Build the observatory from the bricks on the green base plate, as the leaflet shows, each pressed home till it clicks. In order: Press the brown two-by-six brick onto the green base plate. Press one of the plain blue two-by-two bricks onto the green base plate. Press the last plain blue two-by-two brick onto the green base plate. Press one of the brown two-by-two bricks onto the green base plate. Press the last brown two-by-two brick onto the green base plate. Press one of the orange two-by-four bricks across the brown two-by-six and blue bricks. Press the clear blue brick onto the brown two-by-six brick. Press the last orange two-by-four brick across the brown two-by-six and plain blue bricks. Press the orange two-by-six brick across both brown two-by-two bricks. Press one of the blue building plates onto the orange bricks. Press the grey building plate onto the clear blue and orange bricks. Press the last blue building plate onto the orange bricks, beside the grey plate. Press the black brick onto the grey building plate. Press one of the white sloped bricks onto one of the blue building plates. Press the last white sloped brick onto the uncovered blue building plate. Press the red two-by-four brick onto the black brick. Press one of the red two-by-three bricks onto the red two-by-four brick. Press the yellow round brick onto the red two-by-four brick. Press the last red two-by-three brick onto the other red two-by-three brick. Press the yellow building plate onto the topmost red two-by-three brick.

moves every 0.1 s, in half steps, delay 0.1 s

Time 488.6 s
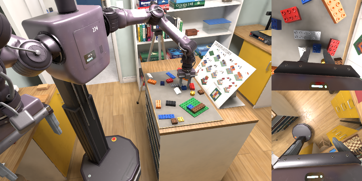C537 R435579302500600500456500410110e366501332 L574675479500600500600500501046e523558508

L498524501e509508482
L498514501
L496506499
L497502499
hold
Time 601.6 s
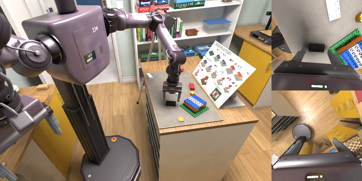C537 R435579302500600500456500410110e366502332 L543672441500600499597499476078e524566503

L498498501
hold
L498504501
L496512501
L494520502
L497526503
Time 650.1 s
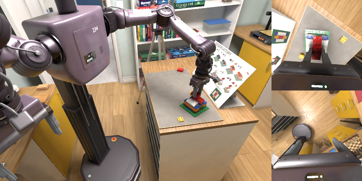C537 R435579302500600500456500410110e365502332 L579656432500600500414500448031e533552480

hold
L496500501
L498500501
L501500502
L499500503
L499502503
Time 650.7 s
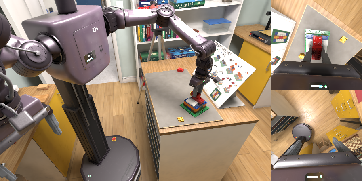C537 R435579302500600500456500410110e365502332 L579656432500600500414500448031e533552480

L499506503
L499512503
L499516503
L499518503
hold
hold
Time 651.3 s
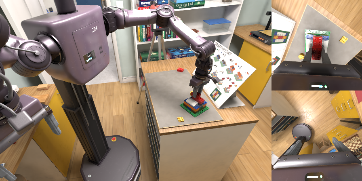C537 R435579302500600500456500410110e366502332 L579657432500600500414500448031e533553479

hold
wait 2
L499506503
L499500503500502500510
hold
L498498501
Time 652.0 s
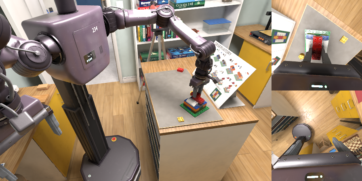C537 R435579302500600500456500410110e366502332 L579657432500600500414500449031e533553480

hold
hold
hold
L497496503
L497482503
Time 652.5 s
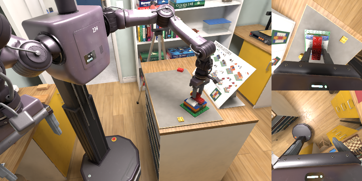C537 R435579302500600500456500410110e365502332 L579657432500600500414500449041e533553480

L500466506500498500504
L505466528499488498500
L508474554500480500500
L514486580500474500500
L516500587500470500500
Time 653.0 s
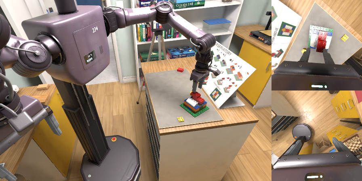C537 R435579302500600500456500410110e365502332 L581649442500600500422500438045e531550489

L513530578500470500500
L511556559500470500500
L510572549500470500500
L508576544500470500500
L503564535500474500500
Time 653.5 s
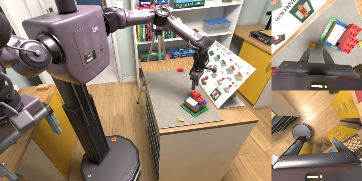C537 R435579302500600500456500410110e366502332 L584665459499600500443500418045e530558493

L502546525499482498500
L500524513499492498500
hold
hold
hold
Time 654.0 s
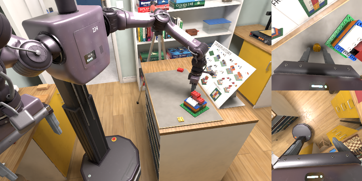C537 R435579302500600500456500410110e365502332 L585672462500600500450500413045e529562493

hold
hold
L496506501
L496516501
L498526501
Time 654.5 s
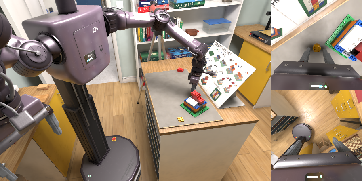C537 R435579302500600500456500410110e366502332 L585673462500600500450500413045e529563492

L497528499
L498524501
L498516501
hold
L496500501
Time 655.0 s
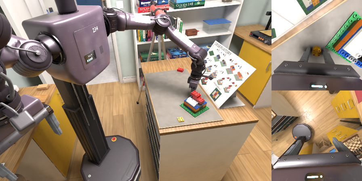C537 R435579302500600500456500410110e365502332 L585679462500600500450500413045e529566490

L496498501500500500472
hold
hold
hold
hold
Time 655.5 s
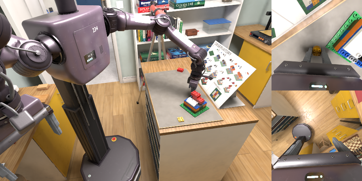C537 R435579302500600500456500410110e366502332 L585679462500600500450500413030e529566490

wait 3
L498494501
L500486500
L498464494500506500500
L497442484500514500500
L496426470500520500500e506454500
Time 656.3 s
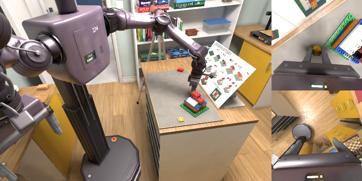C537 R435579302500600500456500410110e366502332 L585672460500600500446500416030e530562492

L495416460500524500500
L494414451500526500500
L494420445500526500500
L496436432500526500500
L496456419501524502500
